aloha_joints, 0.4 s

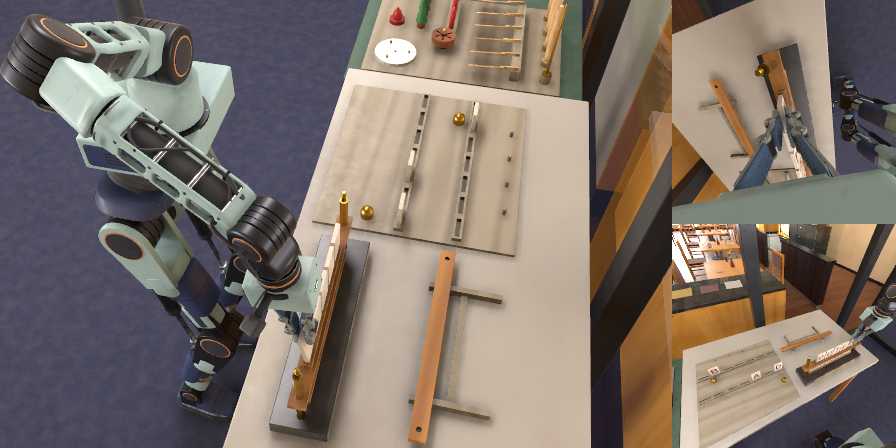R joints 93 53 63 94 -43 61 -111, 391 -388 177, 13 9 -99, -99 -1 -13, 7. Torso joints 414. Base. Camera 565 -934 1145, -14 62 -77, 98 22 0
[1.621, 0.920, 1.105, 1.649, -0.747, 1.057, -1.935, 0.05, 0.414, 0.000, 0.000, 0.000]

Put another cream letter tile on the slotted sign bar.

[1.593, 0.910, 1.083, 1.647, -0.764, 1.063, -1.913, 0.00, 0.414, 0.000, 0.000, 0.000]
